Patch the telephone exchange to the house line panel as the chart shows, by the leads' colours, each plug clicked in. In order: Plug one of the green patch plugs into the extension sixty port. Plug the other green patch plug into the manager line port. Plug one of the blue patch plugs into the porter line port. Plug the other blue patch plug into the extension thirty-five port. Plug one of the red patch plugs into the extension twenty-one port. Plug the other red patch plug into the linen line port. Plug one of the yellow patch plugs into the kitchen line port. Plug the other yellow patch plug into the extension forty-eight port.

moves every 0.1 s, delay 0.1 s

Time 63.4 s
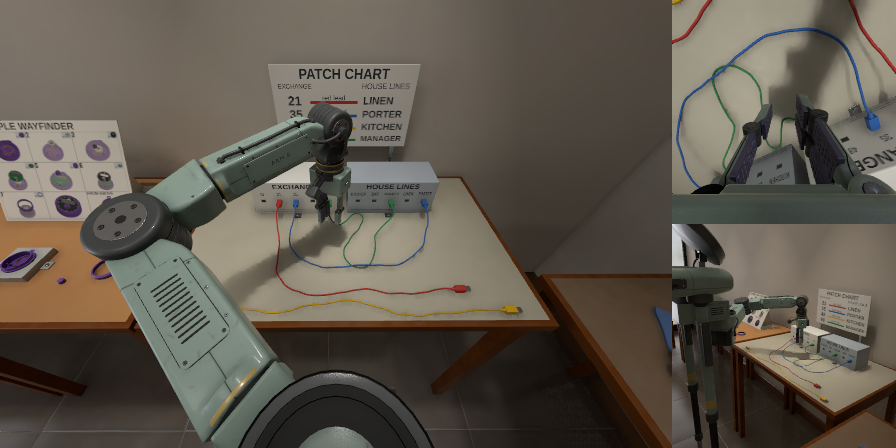C545 R502613367499600501419499558030e434563308 E500545

R557500471499522499500e521499520
R557500470499522499500e524499521
R555500472499520500500e527498522
R556500472499521499500e532499524
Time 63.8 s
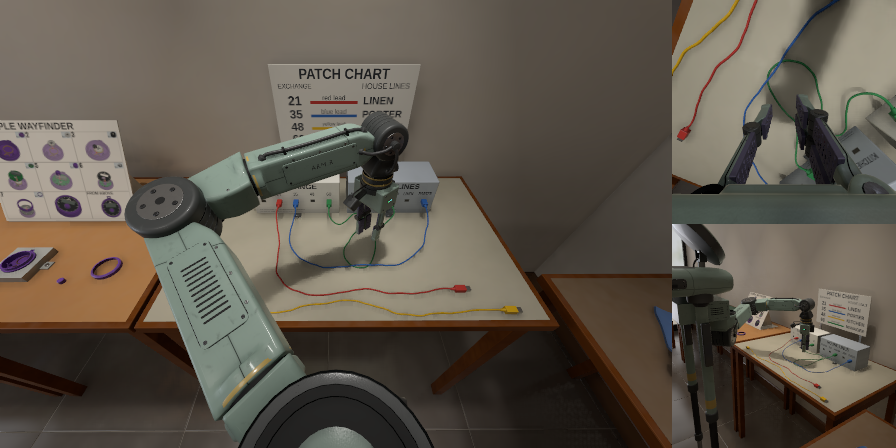C545 R527612354499600500442499581030e445562317 E500545

R556500471500521499500e536500524
R555500471500521499500e540499523
R553500472500520500500e541499521
R553502472500520499500e545501520
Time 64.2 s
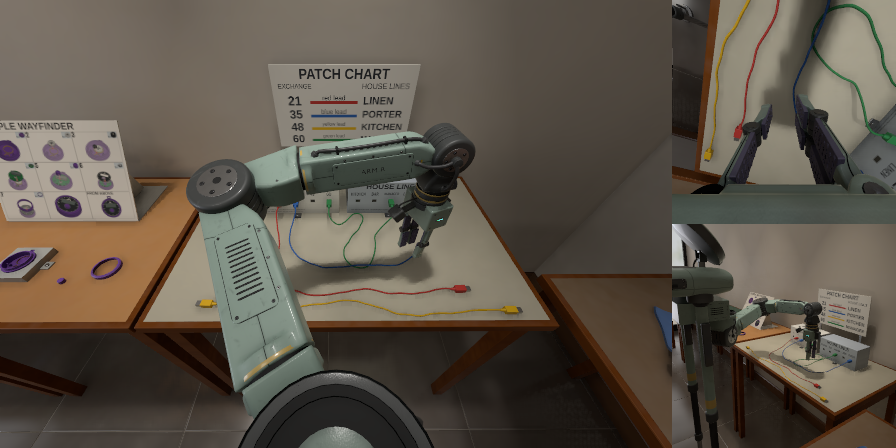C545 R551612341499600501470499595030e462562327 E500545

R549511475499518499500e542505517
R543519478499516499500e539509514
R533524483500513500500e530510510
R524525488500510499500
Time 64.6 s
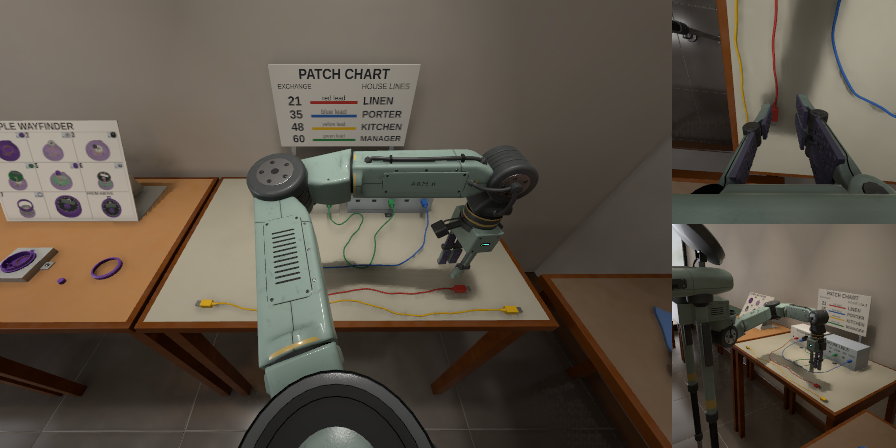C545 R570620331499600500495500600030e480564333 E500545

R513520493500505499500
R506514497
R502506499
R500502500
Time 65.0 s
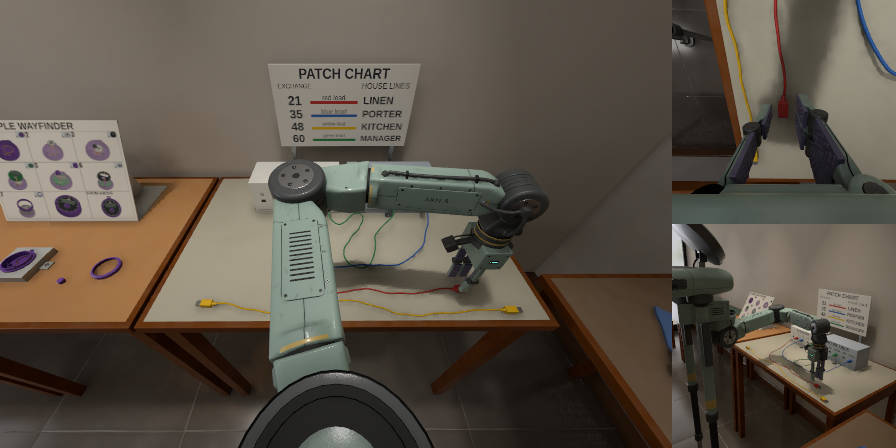C545 R573626329500600500499500600030e483568335 E500545

hold
hold
hold
R499505500
R499510500
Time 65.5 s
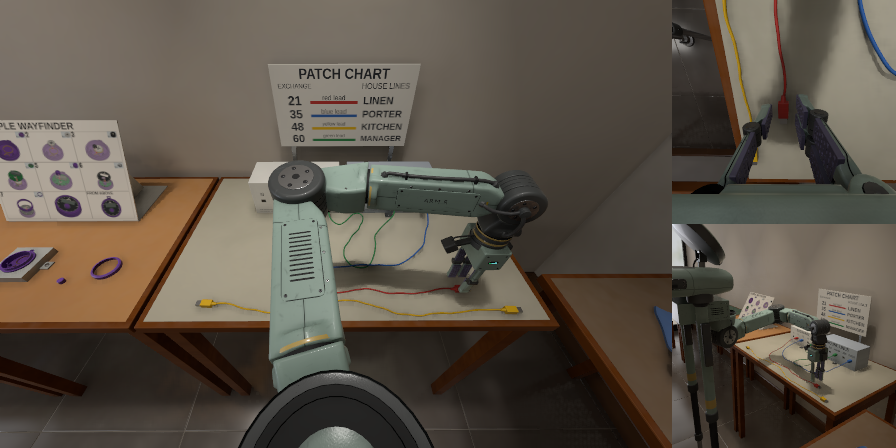C545 R573626329500600500499500600030e483568335 E500545

R499514500
R499514500
R499512500
R500508500500500500470
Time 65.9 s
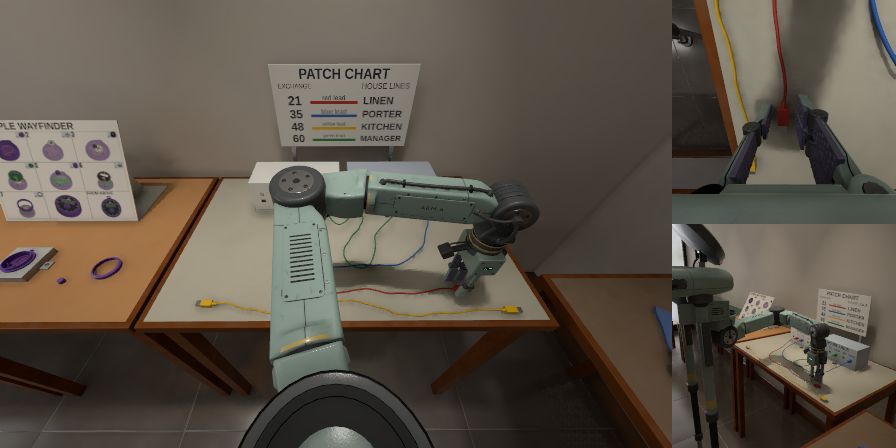C545 R573632329500600500499500600030e483572335 E500545

hold
R500501500
hold
hold
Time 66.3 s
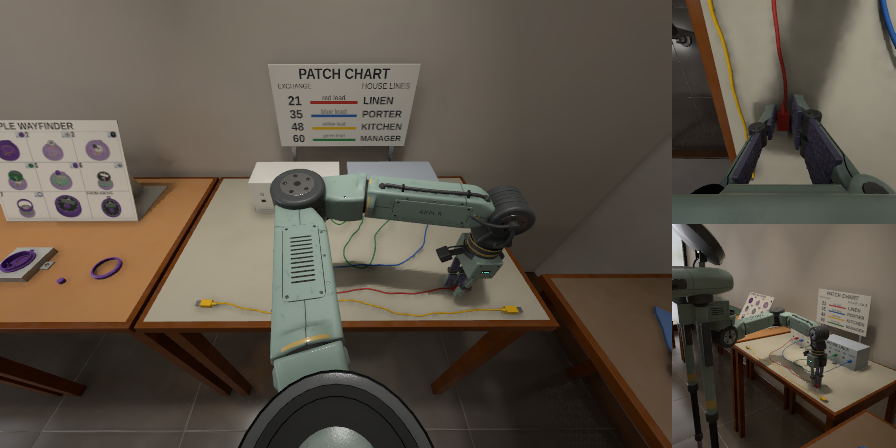C545 R573634329500600500499500600016e483572335 E500545

hold
hold
hold
hold
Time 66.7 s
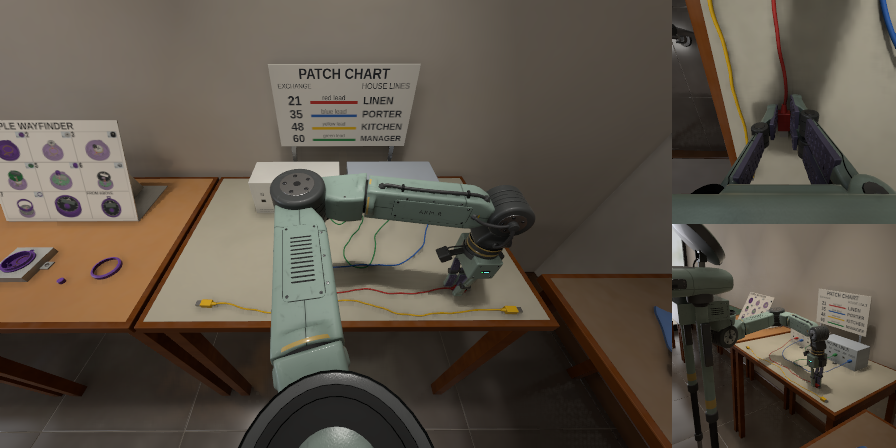C545 R573634329500600500499500600015e483572335 E500545

hold
R500492500e500493500
R500484501e500489499
R498476506500495500500e498487498
R496472514500489500500e495486497
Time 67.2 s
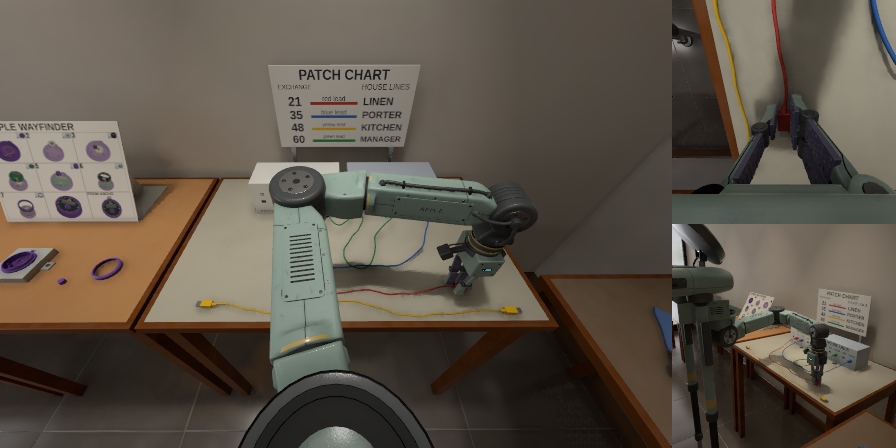C545 R573629329500600500498500600015e482569335 E500545

R492472525500481500500e492484496
R489476534500473500500e492486496
R487482542500467500500e492488496
R486489547500463500500e494492497
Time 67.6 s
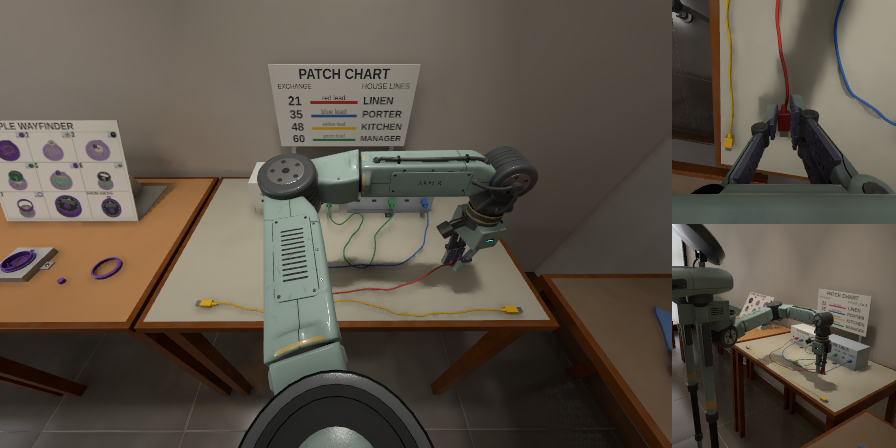C545 R569617341500600500465500594015e479562333 E500545

R485495548500462500500e496495498
R485499547501462500500e498497499
R485500547501462500500e501498500
R485501547501464500500e504499501
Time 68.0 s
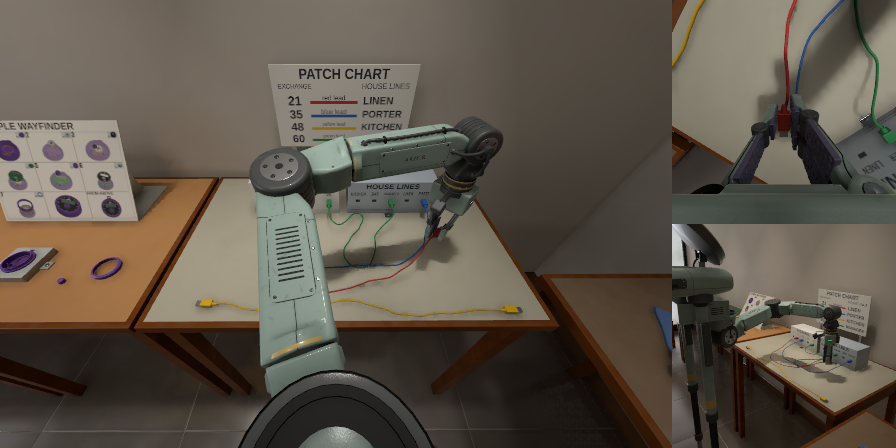C545 R563615362500600499420501560015e478561332 E500545

R487503544501466500500e505500501
R488507539501469500500e507502502
R491510532501476500500
R494512526501483501500
